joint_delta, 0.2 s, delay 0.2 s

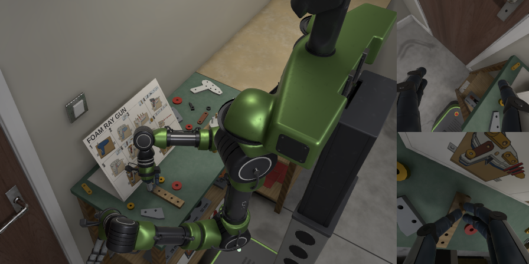R joints -38 25 71 30 -97 104, 465 126 44, -1 -22 -98, 50 -85 18, 0, tips 0 -9 145, 12 10 147, -12 6 146. L joints 52 -6 126 53 -98 86, 421 460 179, 45 21 -87, 61 -78 13, 126, tips 0 75 145, 12 -74 147, -12 -74 147. Torso joints 708. Base. Camera -132 779 1281, 36 -58 -73, -83 -55 3

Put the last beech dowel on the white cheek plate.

R500501525502478513500t500504499i500495498m500500499 Li500500500 B500500500
